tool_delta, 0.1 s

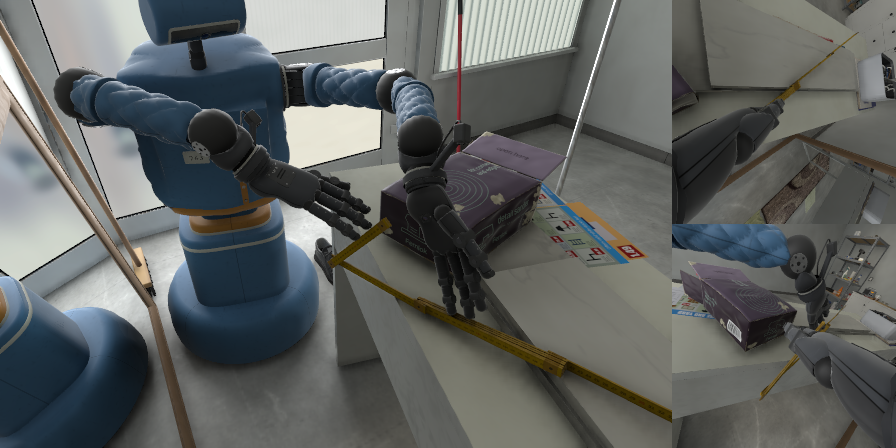R -49 418 631, 20 94 26, 91 -8 -41, 29, tips 58 103 74, 33 143 96, 6 153 100, -22 144 97. L 118 386 438, -43 23 -87, -64 -76 12, 27, tips 58 -103 74, 33 -140 100, 6 -152 101, -22 -144 97. Camera 1264, -1 57 82, 100 2 0

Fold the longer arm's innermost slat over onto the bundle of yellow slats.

R489515519494498502500t500500500i500499501m500500500r500500501 L498497501500500499499t500500500i501497497m500500500r500498496
